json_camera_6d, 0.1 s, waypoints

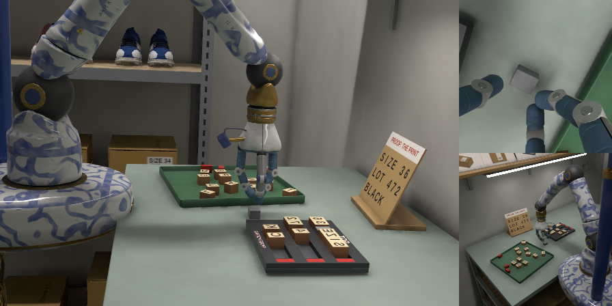R 56 81 1176, -6 98 21, -8 -21 97, 24, tips 0 -43 147, 7 4 147, -7 4 147. Base. Camera 372, 5 -98 -21
{"arm": {"position": [0.056, 0.081, 1.176], "rotation": [-0.995, -0.041, -0.086, -0.075, -0.211, 0.975], "gripper": 0.024, "thumb": [0.000, -0.043, 0.147], "index": [0.007, 0.004, 0.147], "middle": [-0.007, 0.004, 0.147]}, "base": [0.000, 0.000, 0.000]}

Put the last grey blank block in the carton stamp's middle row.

{"arm": {"position": [0.051, 0.082, 1.179], "rotation": [-0.993, -0.037, -0.110, -0.100, -0.218, 0.971], "gripper": 0.023, "thumb": [0.000, -0.043, 0.146], "index": [0.007, 0.004, 0.147], "middle": [-0.007, 0.003, 0.147]}, "base": [0.001, 0.000, 0.001]}
